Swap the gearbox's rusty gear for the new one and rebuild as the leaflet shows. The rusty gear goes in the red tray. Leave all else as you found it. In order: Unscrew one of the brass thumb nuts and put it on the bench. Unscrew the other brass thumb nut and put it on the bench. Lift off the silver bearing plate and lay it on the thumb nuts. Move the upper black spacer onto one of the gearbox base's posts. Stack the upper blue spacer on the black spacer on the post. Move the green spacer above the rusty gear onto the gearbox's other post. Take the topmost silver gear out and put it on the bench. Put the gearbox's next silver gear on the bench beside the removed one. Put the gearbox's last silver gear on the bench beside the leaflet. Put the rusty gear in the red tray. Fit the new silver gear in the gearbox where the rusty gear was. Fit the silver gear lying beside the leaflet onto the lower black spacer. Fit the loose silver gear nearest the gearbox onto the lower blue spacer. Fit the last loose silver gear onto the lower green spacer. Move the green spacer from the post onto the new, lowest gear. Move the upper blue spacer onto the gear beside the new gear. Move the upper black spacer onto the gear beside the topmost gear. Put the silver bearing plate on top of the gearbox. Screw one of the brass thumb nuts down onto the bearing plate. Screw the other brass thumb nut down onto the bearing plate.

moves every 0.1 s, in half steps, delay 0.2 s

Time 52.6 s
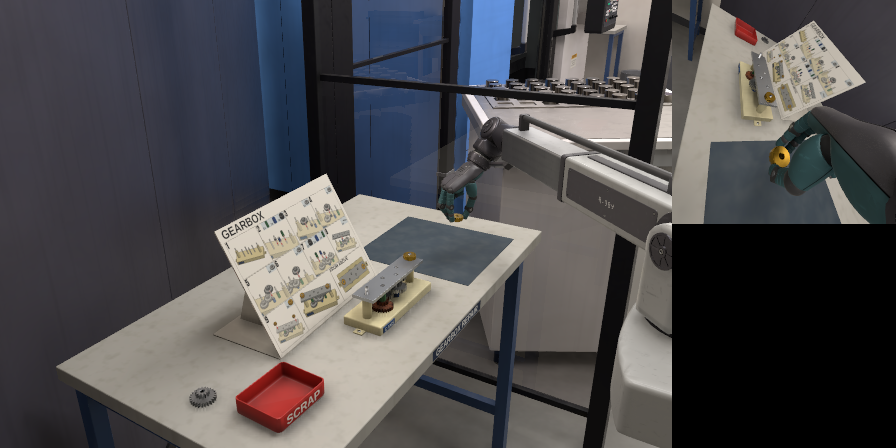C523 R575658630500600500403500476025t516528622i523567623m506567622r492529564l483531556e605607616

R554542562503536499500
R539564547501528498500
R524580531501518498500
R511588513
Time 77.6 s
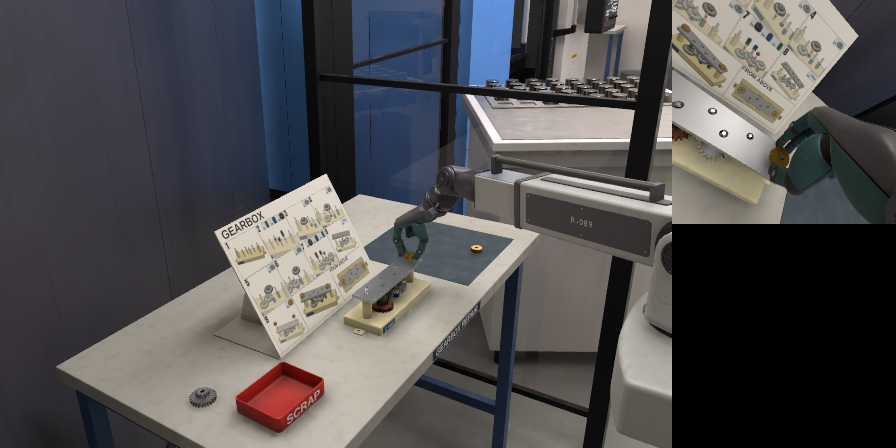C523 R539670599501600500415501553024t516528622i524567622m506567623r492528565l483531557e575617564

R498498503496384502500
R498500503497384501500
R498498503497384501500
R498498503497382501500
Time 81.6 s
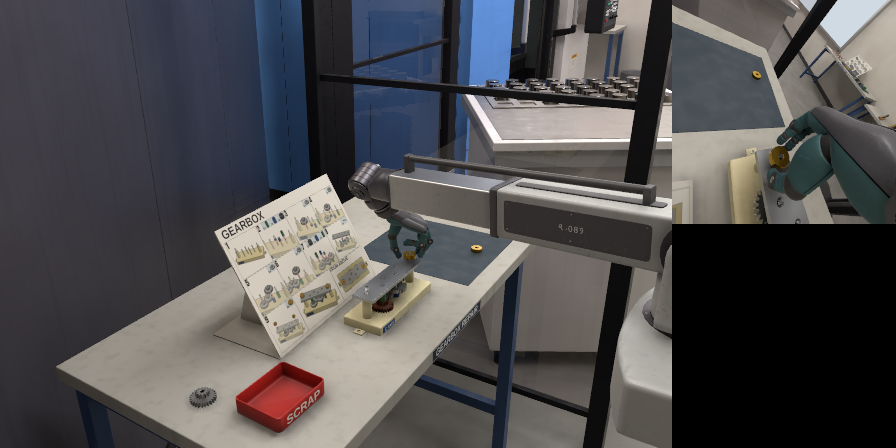C523 R539670600499600501599501511037t515521621i524573623m506574623r492531578l482532570e530618572

hold
R500500500498504499500
hold
Rt500499500i500501500m500498499
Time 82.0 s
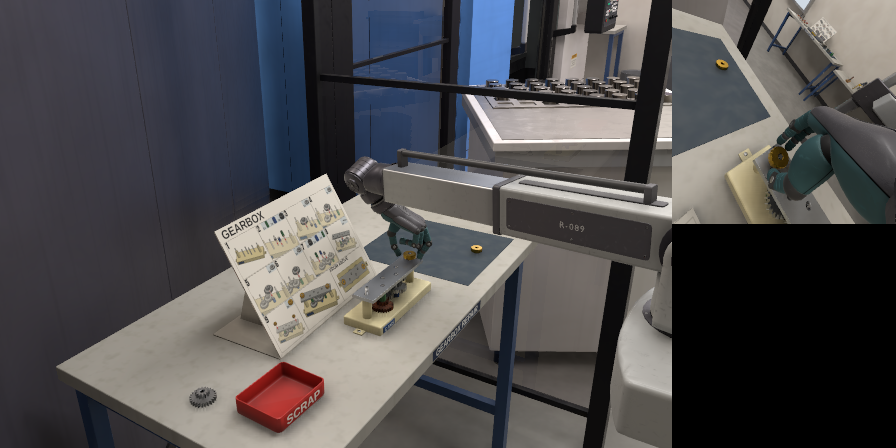C523 R539670600500600500599500484037t515521621i524573623m506574623r492531578l482532570e527617582

Rt500503500i500498500m500495499
R499500502500498500500i500497500m500494499
R499500502500496500500t500504500m500495500
R500500500500496500500t500503500i500496500m500496500
R500500500500496500500t500503500m500501500
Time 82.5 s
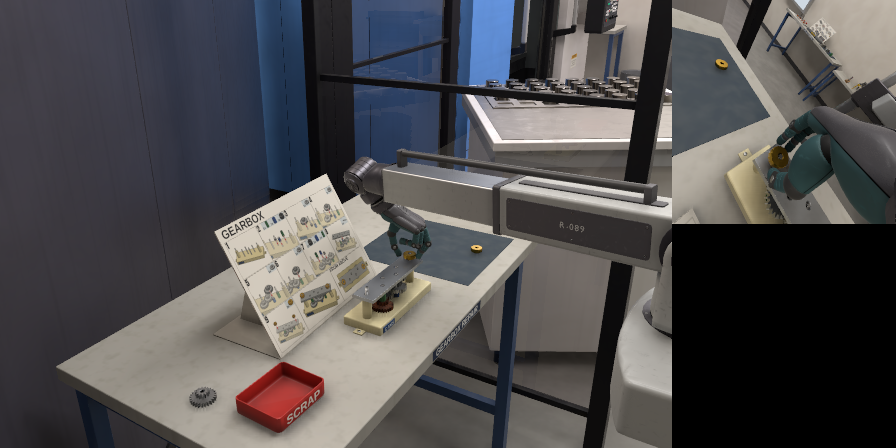C523 R539670600500600500599500484033t515523621i524572623m506570623r492531578l482532570e527618582

R499500502500496500500t500503500i500496500
R499502502500482500500t500504500i500496500
R499502502500458500500t500502500i499499500m500497500
R500500500500430500500t500509497i499496499m500493498r500499497l501500498
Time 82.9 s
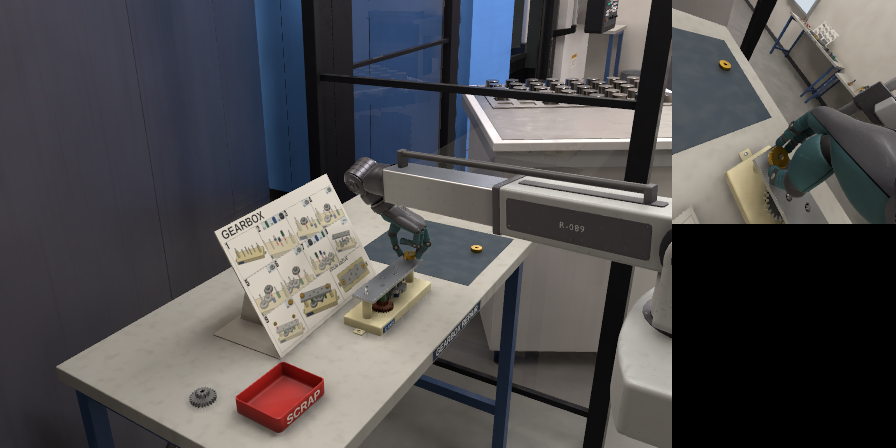C523 R539670600500600500599500487028t515526622i524569623m506569623r492531578l482532570e527618581

R500500500500404500500t501515495i499493498m500490497r500499496l501499496
R500500500502388501500t500516495i499492498r500499496l502499496
R501500498502384501500t500517495i499492498m500490497r500499496l502499496
R501500498502382501500r500499496l502500496
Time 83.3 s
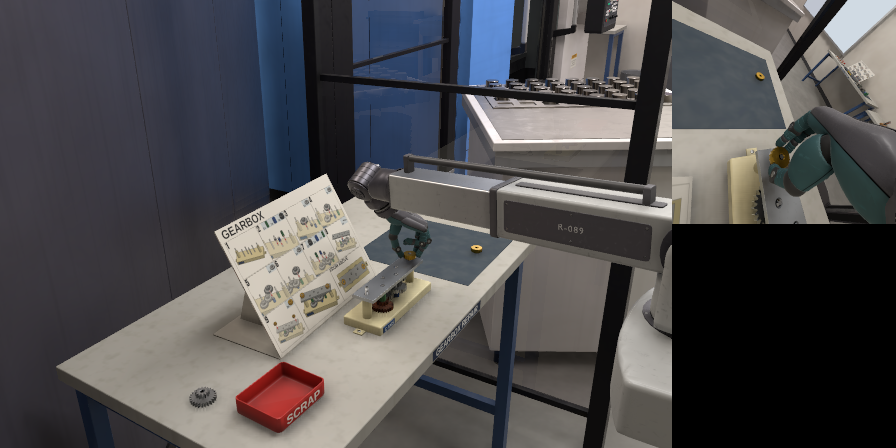C523 R539670600500600499594501534025t516527621i524567623m506568623r492530576l482532568e531617569

R500500500502384501500i499493499r500499496l501499496
R502500501502384501500m500491497r500499496l501499496
R502500501502384501500r500499496l500499496
R502500501501386503500
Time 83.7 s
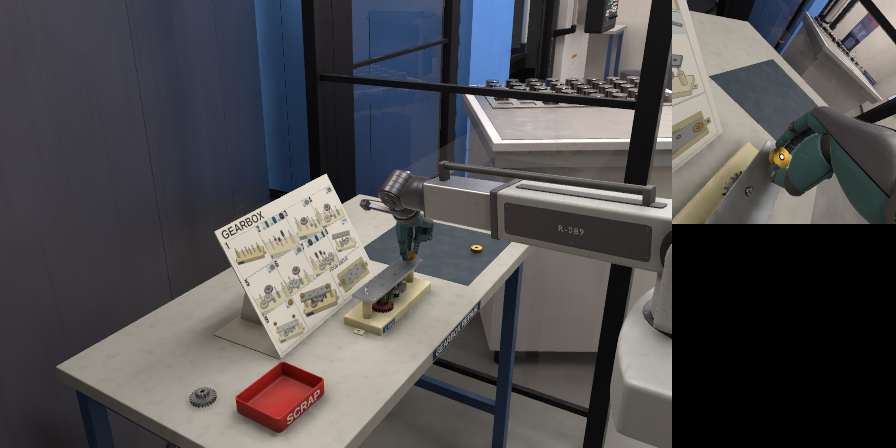C523 R539670600500600499537501593025t517528622i524566622m506568623r492529572l484531563e548617555

R502500501501390503500t499517494r500499496l500501498
R502500504501394503500
R502500504501394503500r500500496l500501499
R500500504500392504500
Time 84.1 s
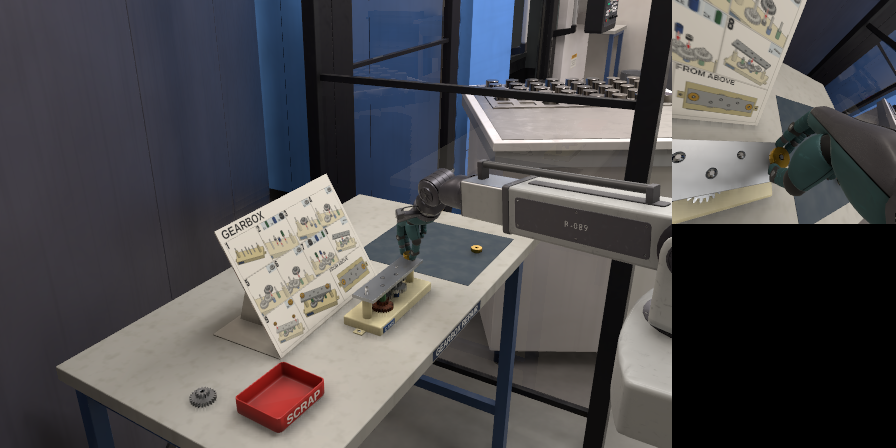C523 R539670599502600499457502590024t517528622i524567623m506568623r492528568l483530559e568617556

R500500504498388503500
R500498504499384502500
R500498504499382502500t498517494r500501497l501500500
R497498505498384503500
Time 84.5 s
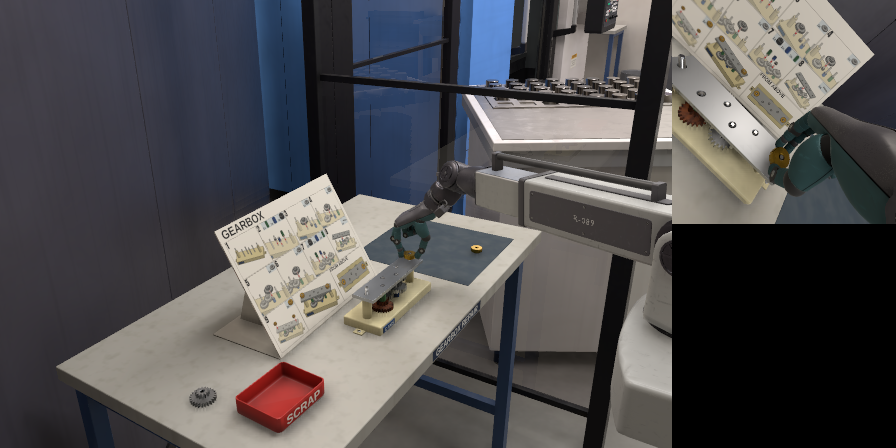C523 R539670599501600500406501533024t517528621i524566623m506568623r492528566l483531557e577617572

R497498505497384501500
R497498505497384501500
R498500503497384501500
R496498502498392499500
